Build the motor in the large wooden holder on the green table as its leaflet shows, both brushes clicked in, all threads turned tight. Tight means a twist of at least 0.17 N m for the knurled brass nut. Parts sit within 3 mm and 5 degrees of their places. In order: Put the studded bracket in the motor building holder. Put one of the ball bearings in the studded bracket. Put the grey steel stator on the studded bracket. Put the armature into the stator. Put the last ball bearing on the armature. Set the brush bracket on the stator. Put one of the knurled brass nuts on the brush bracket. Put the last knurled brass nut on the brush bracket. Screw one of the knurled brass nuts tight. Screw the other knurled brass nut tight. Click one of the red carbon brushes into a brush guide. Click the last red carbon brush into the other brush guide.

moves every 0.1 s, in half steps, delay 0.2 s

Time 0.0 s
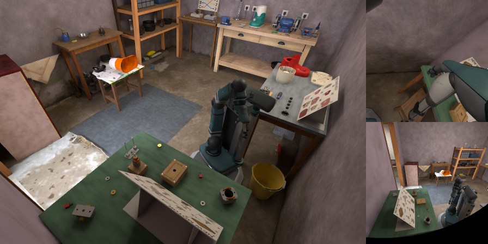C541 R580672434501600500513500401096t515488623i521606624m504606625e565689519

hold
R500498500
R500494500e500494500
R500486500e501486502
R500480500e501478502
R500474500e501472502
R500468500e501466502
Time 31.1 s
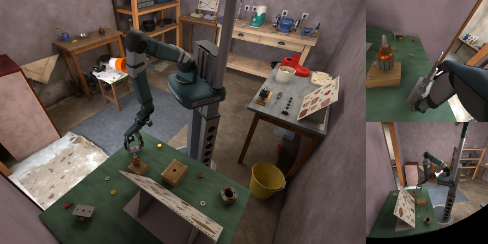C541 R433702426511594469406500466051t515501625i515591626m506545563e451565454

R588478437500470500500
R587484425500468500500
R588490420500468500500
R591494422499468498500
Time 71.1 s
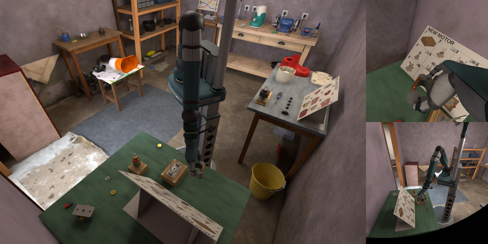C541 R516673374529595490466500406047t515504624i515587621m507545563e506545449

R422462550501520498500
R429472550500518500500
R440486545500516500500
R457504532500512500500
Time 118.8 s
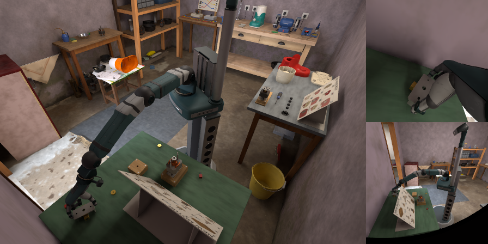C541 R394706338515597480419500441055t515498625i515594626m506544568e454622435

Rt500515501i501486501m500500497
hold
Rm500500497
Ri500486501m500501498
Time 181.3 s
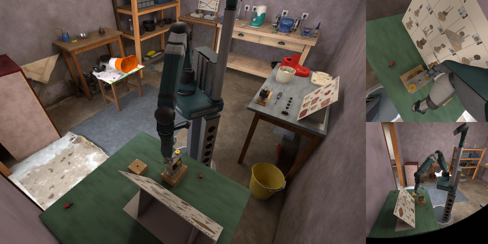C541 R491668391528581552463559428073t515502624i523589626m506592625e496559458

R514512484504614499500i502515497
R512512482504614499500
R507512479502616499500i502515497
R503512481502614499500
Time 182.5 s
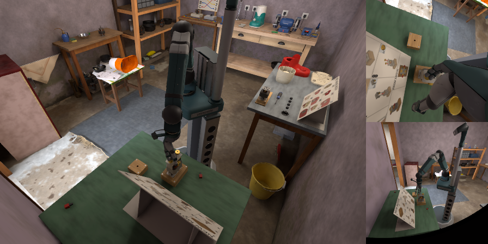C541 R489667377518580443476560576075t515502624i524591625m507593625e498558459

R507488502498462501500m500499500
R514494507498418501500i500503499m500498499
R515498510498396501500i498490502
R515500510500392500500i498487503
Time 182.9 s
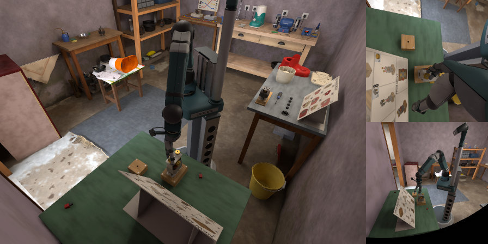C541 R490665377523580444470560574083t515502624i526606623m507593626e499557460

R512500515500392500500i499489502
R511500518500394500500
R507500519500394500500
R503500520500394500500
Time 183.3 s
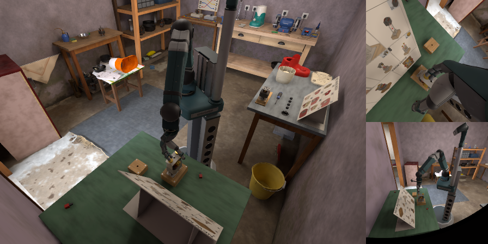C541 R494665381553580471430560538076t515502624i524593625m507592625e498557461

R499500519500394500500
R495500520500392500500
R493500519500392500500
R488500518500394500500
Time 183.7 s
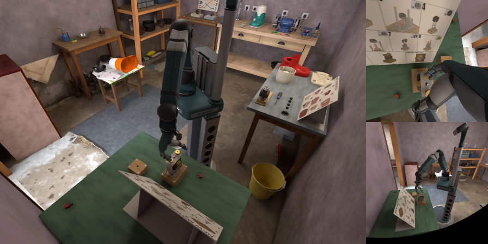C541 R495665386558580516423560479075t515502624i524592625m507592625e497557461

R485500514500392500500
R482500511500390500500
R481504507500390500500
R481508505500398500500
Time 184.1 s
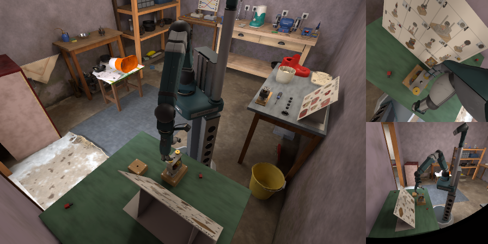C541 R490665391524580555468560427075t515502624i524592625m507592625e496558459

R488506503500434500500
hold
R498500501500496500500
hold
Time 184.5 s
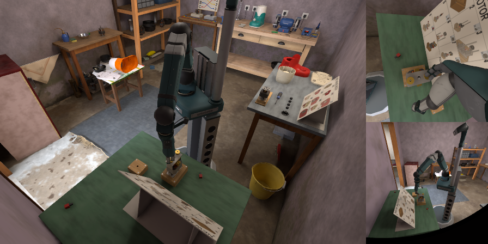C541 R487667392495580560506560420075t515502624i524592625m507592625e496559457

R500500500
hold
R500510500
R500522500
R500522500
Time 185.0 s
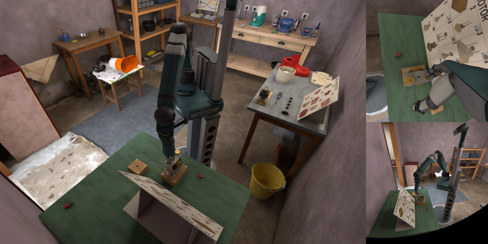C541 R486666392495580560507560420075t515502624i524592625m507592625e496559457

R499522504m500501500
R498522507i500505500
R498524509506504498500i500508500m500505500
R501522510506514498500i500510500m500507501
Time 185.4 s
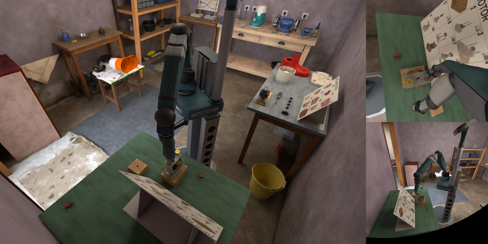C541 R487668391495581558506558419070t515502624i524586625m506588625e496560456

R504522514508526498500i500512500m500508501
R504522514508532498500i500514500m500509501
R506522513508532498500i500515500m500509501
R506522513508532498500i500516499m500510501
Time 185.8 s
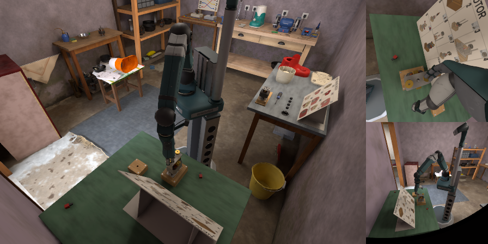C541 R487669391502582557496557418069t515502624i523585625m506588624e496559457

R508524512510534497500i501518498
R508524512510534497500i501519497m500509501
R507524511510534497500i501520497
R509524510510534497500i502521496m499509502
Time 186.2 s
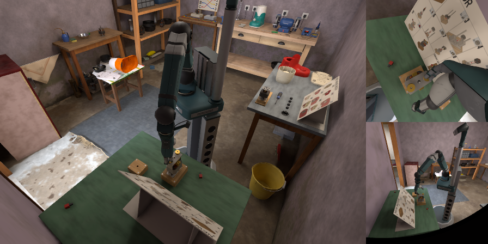C541 R489668391514582555480557420071t515502624i523585626m507590624e496559458

R508526508512532497500i502522496m499508503
R508526506512532497500i502522496
R510526506510534497500i503523495
R510526506510534497500i503523495
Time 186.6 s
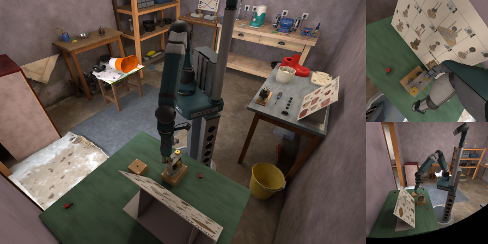C541 R491668391528582549461557427072t515502624i523587626m506592624e496558459

R510526506510532497500i503524495
R510528506512532497500i503523495m500508503
R511528503510534497500i504523494
R511528503510534497500i504524494
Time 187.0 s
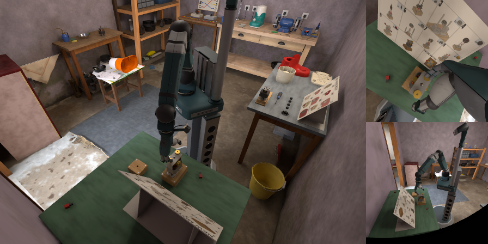C541 R492668390538582542448557436074t515502624i523589626m506592624e496558459

R511528503510532497500
R513530503510532497500
R513530501510532497500
R513530501510532497500m500507503
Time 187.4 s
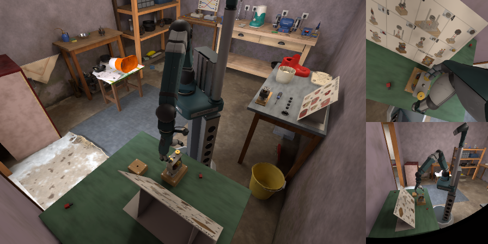C541 R493668389548582533436558450075t515502624i524592625m506593625e496557460

R513530501510532497500
R513532501508534498500m501506503
R513532501508532498500i503521495
R513532503508520498500m501505503
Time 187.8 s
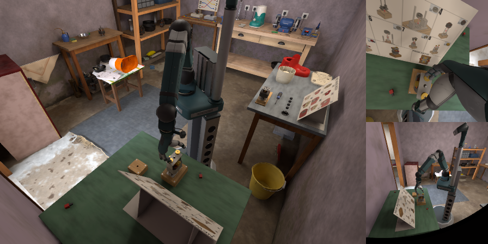C541 R494667387555581520426559468076t515502624i524593625m506594625e496557460

Ri502520495
Rm501503502
Ri502519495
R514534505508504500500i501518495
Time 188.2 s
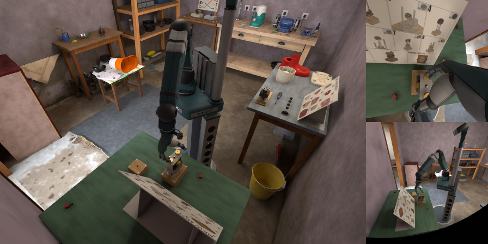C541 R494667386558581513423559477077t515502624i525594625m506594626e497557460

R515534502508512498500m502502502
R515534500508522498500m502501502
R515534502508518498500i501518496
Ri500517496m502500503
Rm502499503
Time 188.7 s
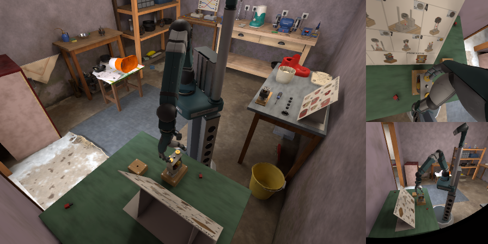C541 R494667385559580509421559483077t515502624i525593625m506595625e497557460

hold
R514532505m502498503
R512520505
R507508504i499516497m502497504
R507498502m501496503
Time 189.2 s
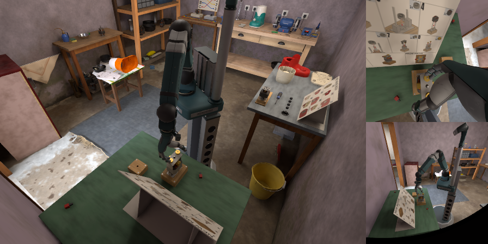C541 R494667385559580508421560486077t515502624i525594625m506595625e497557460

R505490503504496499500i499495501m500497502
R500488508500456500500i499485503
R492496517500412500500i500485503m499500498
R488504518500390500500m499501497
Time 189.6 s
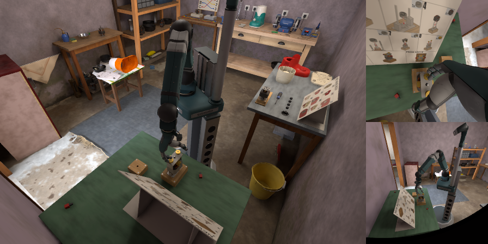C541 R495666386559580513422560483081t515502624i524604623m508591628e497557461

R488508516500392500500
R491506511500430500500
R495504505500472500500
hold
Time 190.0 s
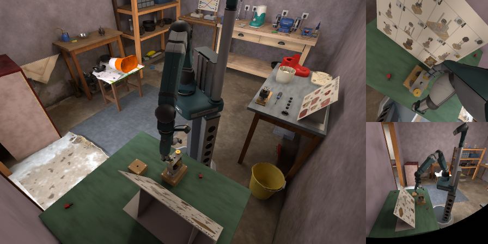C541 R492666391534580550455560434075t515502624i524592626m507592625e496558459

hold
R502510501
R502520501
R502520501502500499500
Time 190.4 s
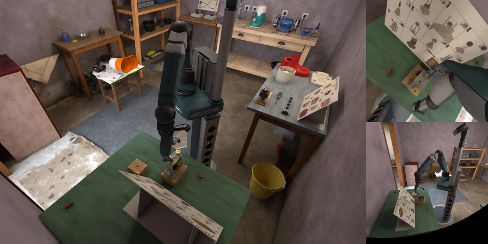C541 R491667391532580550457560433075t515502624i524592626m507592625e496558459

R503520503
R504522505i501504500
R504522507504502499500i501506499m500503500
R508522508506512498500i501508499
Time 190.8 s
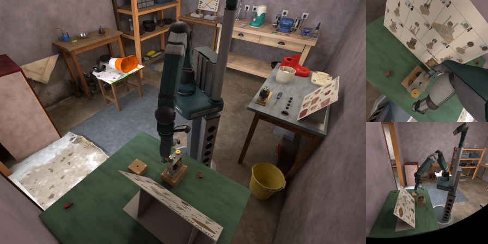C541 R491668390532581549457559432071t515502624i523586626m507589625e496559458

R510520508506524498500i501510500m500506501
R512520507508530498500i502511500m500507501
R512520507508530498500i502512500
R512520507508530498500i503513499m500507502
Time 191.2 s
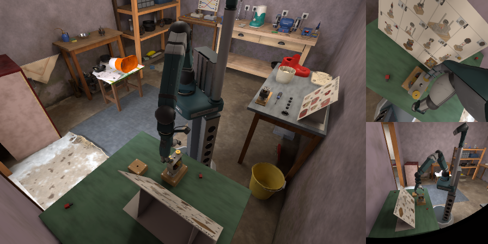C541 R492668389539581543447558438071t515502624i522586626m506589624e496558459

R514522507508530498500i503514499m500507502
R514522505508530498500i504515498
R514522505508528498500i504516498
R512524505508518498500m499506503
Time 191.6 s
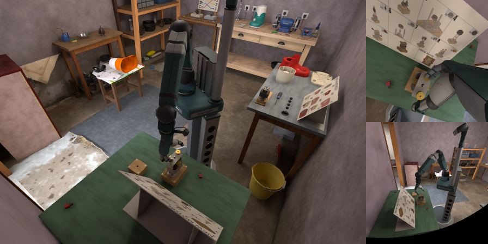C541 R493668389547581535437558449072t515502624i522587626m507591624e496558459

Ri504516497
R510524506i505517497
Ri505517497
R510524506508502498500i505517497m499505503
R512526505508512498500i505517497
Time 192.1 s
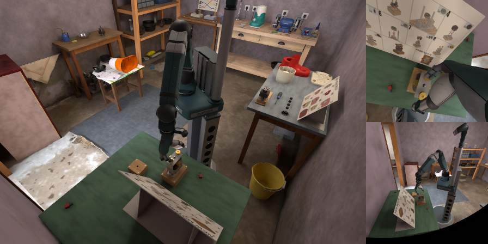C541 R494668388551581530432559456074t515502624i523589626m507592624e496557460

R511526503508522498500i504518496
R511526503508518498500
hold
Ri503517496
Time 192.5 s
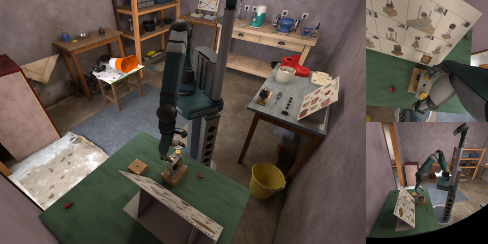C541 R494668388553581526429559461074t515502624i524590626m506593625e497557460

hold
R510524508m500503503
R510508508
R510488508i502516497
R508468506m500500502
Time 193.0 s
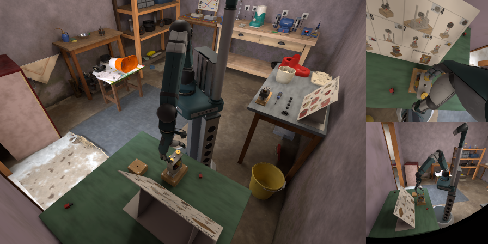C541 R494667388554581525428559464079t515502624i526596624m506595626e497557460

R504456505504498499500i498492502m500496501
R500464500502490499500i497485503m500496498
R499484498502482499500i497486503
R501498496500468500500m500498498
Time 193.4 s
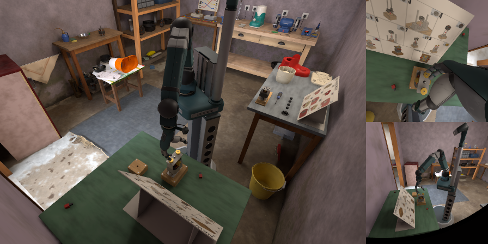C541 R496660388554580527429560464082t515502624i526602623m506595628e498556463

R501500496500456500500
R503500495500440500500
R505502495500428500500
R507502494500414500500
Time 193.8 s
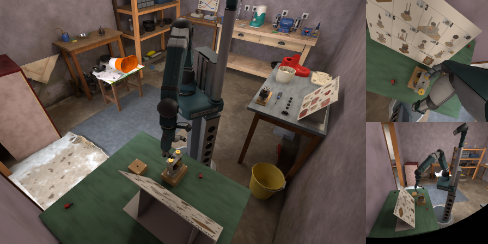C541 R495659388542580543444560443075t515502624i524592625m506592625e498557461

R507502496500402500500
R508502498500398500500
R508504500500396500500
R509504502500394500500
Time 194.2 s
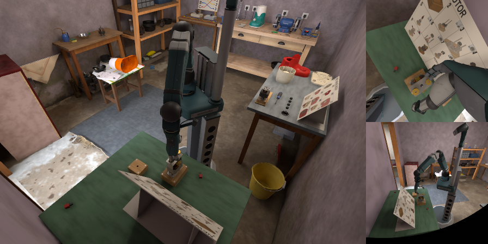C541 R495660388511580559485560422075t515502624i524592625m506592625e498558458

R507502504500394500500
R505502505500394500500
R504504507500394500500
R504504507500394500500
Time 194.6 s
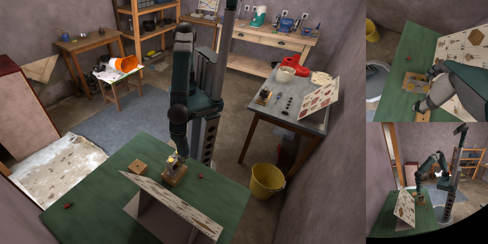C541 R495660388467580550544560433075t515502624i524592625m506592625e501559457

R503502510500396500500
R501504510502396499500
R497504511502394499500
R496504509500394500500
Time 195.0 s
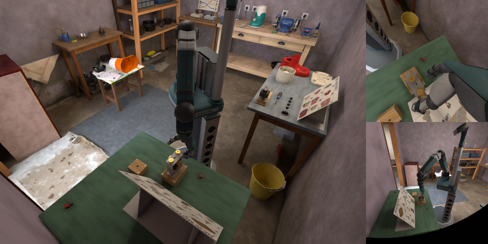C541 R495661388441580513578560482075t515502624i524592625m506592625e503558459

R494504510500396500500
R492504508500400500500
R489504507500406500500
R489504505500416500500
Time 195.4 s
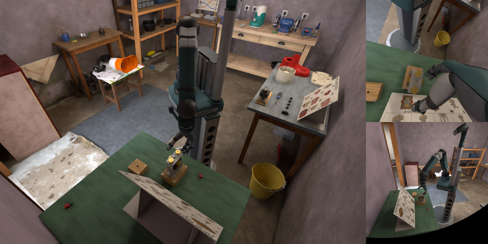C541 R495662388448580469569560541075t515502624i524592625m506592625e504555463

R491504505500428500500
R492504502500442500500
R494504502500456500500
R496504501502470499500
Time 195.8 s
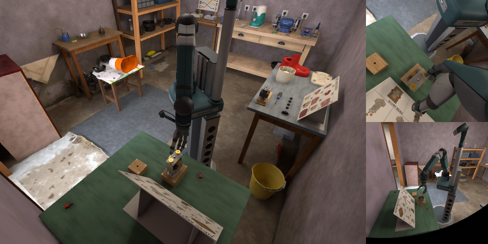C541 R493663388474580446535560572075t515502624i524592625m506592625e503553467

R496502501500480500500
R498502501500490500500
hold
hold
